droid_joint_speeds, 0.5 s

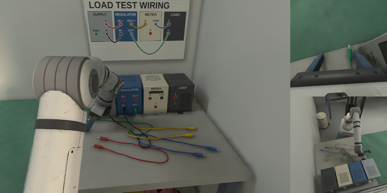R joints -17 34 85 34 65 -103, 602 281 15, -13 48 -87, 97 26 0, 87. Torso joints 268. Base. Camera 54 -167 480, 84 30 -45, 34 -94 1

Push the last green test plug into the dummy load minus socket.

[0.00, 0.00, -0.01, -0.01, 0.01, 0.01, 0.65, 0.000, 0.000, 0.000, 0.000]
